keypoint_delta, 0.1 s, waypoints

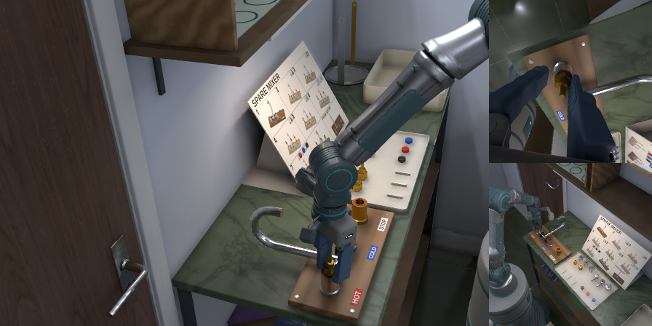R 105 836 880, -4 100 6, -53 -7 85, 38. Base. Camera 924, -4 55 84, 100 8 0

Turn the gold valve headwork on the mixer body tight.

R498500501502501501499501499 B500500500
